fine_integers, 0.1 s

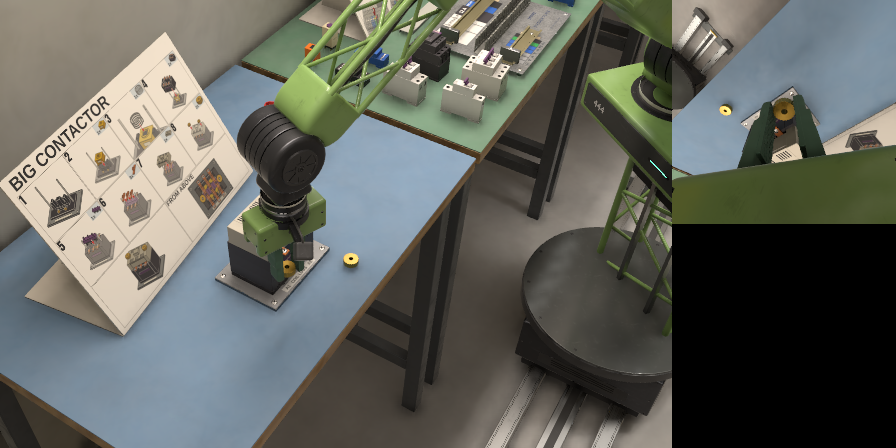R 947 242 106, 0 0 -100, 96 28 0, 24. Base. Camera 1154 1017 1024, -24 -66 -71, -94 34 1
94717,24189,10632,-18905,-25086,6,2423,0,0,0

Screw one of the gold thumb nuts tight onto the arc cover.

95469,22415,12927,-14366,-27926,5,1241,-5,-16,3
